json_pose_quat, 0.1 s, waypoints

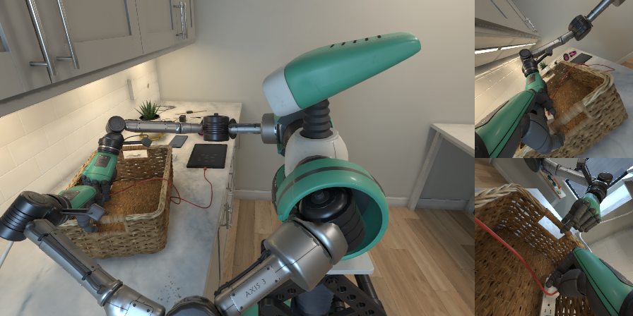R 617 7 1017, 16 10 -98, -8 99 9, 0, tips 9 52 120, 19 37 120, 6 45 63, -10 44 56, -22 42 51. L 561 131 1059, 4 -34 -94, -12 93 -34, 23, tips 15 -20 124, 15 -73 125, 6 -44 74, -10 -40 66, -21 -40 59. Base. Camera 182 604 1494, 7 -88 -47, -100 -8 1
{"right": {"position": [0.617, 0.007, 1.017], "rotation": [0.081, -0.034, 0.995, 0.046], "gripper": 0.000, "thumb": [0.009, 0.052, 0.120], "index": [0.019, 0.037, 0.120], "middle": [0.006, 0.045, 0.063], "ring": [-0.010, 0.044, 0.056], "little": [-0.022, 0.042, 0.051]}, "left": {"position": [0.561, 0.131, 1.059], "rotation": [0.011, -0.065, 0.982, -0.174], "gripper": 0.023, "thumb": [0.015, -0.020, 0.124], "index": [0.015, -0.073, 0.125], "middle": [0.006, -0.044, 0.074], "ring": [-0.010, -0.040, 0.066], "little": [-0.021, -0.040, 0.059]}, "base": [0.000, 0.000, 0.000]}

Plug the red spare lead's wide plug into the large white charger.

{"right": {"position": [0.616, 0.007, 1.017], "thumb": [0.018, 0.070, 0.112], "index": [0.022, 0.023, 0.110], "middle": [0.007, 0.045, 0.063], "ring": [-0.010, 0.043, 0.056]}, "left": {"position": [0.559, 0.144, 1.096], "gripper": 0.024, "thumb": [0.014, -0.019, 0.124], "ring": [-0.010, -0.041, 0.066]}, "base": [0.000, 0.000, 0.001]}
